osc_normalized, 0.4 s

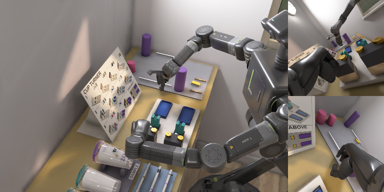R 429 -380 852, 0 1 -100, 15 -99 -1, 14, tips 17 26 106, 17 67 107, 6 44 74, -10 40 66, -21 39 59. L 536 36 917, -16 -52 -84, 18 82 -55, 0, tips 21 -44 80, 17 -51 125, 6 -43 75, -10 -40 67, -22 -39 60. Base. Camera 669 1136 2029, -8 -77 -63, -100 6 6

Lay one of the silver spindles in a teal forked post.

[-0.032, -0.302, -0.027, 0.004, 0.000, -0.447, 0.71, -0.002, -0.004, 0.007, -0.003, 0.023, 0.012, -0.006, 0.000, 0.006, 0.001, -0.003, 0.008, 0.000, 0.000, 0.000, 0.000, 0.000, 0.000, 0.000, 0.000, 0.000, 1.00, 0.000, 0.000, 0.000, 0.000, 0.000, 0.000, 0.000, 0.000, 0.000, 0.000, 0.000, 0.000, 0.000, 0.000, 0.000, 0.000, 0.000, 0.000]
